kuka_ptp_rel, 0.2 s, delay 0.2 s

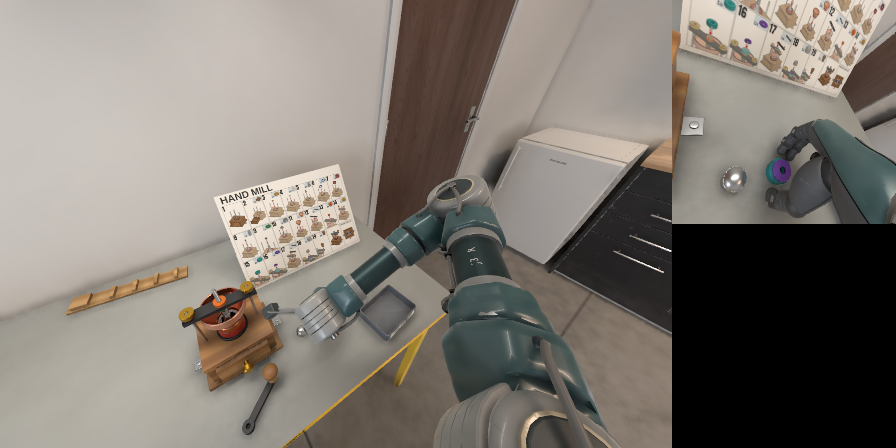R joints 95 53 -129 134 -144 86 -50, 416 -201 15, 1 0 -100, 80 -60 0, 44, tips 15 17 125, 24 76 126, 6 76 125, -10 40 66, -21 39 60. Torso joints 612. Base. Camera 124 -52 587, 66 -44 -61, -56 -83 0

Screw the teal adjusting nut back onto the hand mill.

PTP_REL {A1 0.00, A2 0.02, A3 0.00, A4 -0.04, A5 0.01, A6 -0.05, A7 -0.04}
GRIP(30.3)
SET_thumb({thumb_x 1.0, thumb_y 2.5, thumb_z -1.8})
SET_index({index_x 0.0, index_y 1.6, index_z -0.9})
SET_middle({middle_x 0.0, middle_y 1.9, middle_z -0.9})
SET_ring({ring_x 0.8, ring_y 0.0, ring_z -1.4})
SET_little({little_x -0.3, little_y 0.0, little_z -1.8})
